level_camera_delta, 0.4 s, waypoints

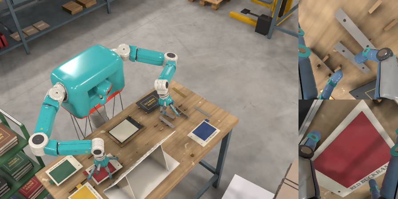R -318 1469 924, 0 100 -1, -65 1 76, 126, tips 0 -69 123, 96 0 108, 0 72 122, -97 0 108. L 61 1418 1314, 18 98 -7, -72 9 -69, 33, tips 0 23 111, 95 0 110, 0 -23 111, -95 0 110. Base. Camera 1494, -3 71 71, 100 4 0

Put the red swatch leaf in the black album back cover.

R496492504500500500500t500497500i500500500m500503501r500500500 L500500500500500500501t500500500i501500499m500501500r499500499 B500500500
